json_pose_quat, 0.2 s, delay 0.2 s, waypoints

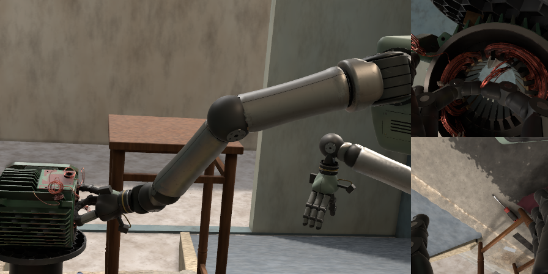R 361 -199 403, 0 0 -100, 0 100 0, 126, tips 0 -75 145, 23 74 147, 0 74 147, -23 74 147. L 763 490 477, 88 35 -32, -44 85 -29, 0, tips 0 10 129, 23 -78 145, 0 -3 130, -23 -80 144. Camera -407 1581 1064, 56 -80 -22, -81 -59 8
{"right": {"position": [0.361, -0.199, 0.403], "rotation": [0.001, 0.001, -1.000, 0.001], "gripper": 0.126, "thumb": [0.000, -0.075, 0.145], "index": [0.023, 0.074, 0.147], "middle": [0.000, 0.074, 0.147], "ring": [-0.023, 0.074, 0.147]}, "left": {"position": [0.763, 0.490, 0.477], "rotation": [0.582, -0.277, 0.765, 0.018], "gripper": 0.000, "thumb": [0.000, 0.010, 0.129], "index": [0.023, -0.078, 0.145], "middle": [0.000, -0.003, 0.130], "ring": [-0.023, -0.080, 0.144]}}

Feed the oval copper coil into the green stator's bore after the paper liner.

{"right": {"position": [0.361, -0.199, 0.402], "rotation": [0.000, 0.000, -1.000, 0.001]}, "left": {"position": [0.765, 0.491, 0.475], "rotation": [0.581, -0.269, 0.768, 0.006], "gripper": 0.013, "thumb": [0.000, 0.019, 0.129], "index": [0.023, -0.097, 0.134], "middle": [0.000, -0.016, 0.130], "ring": [-0.023, -0.100, 0.132]}}
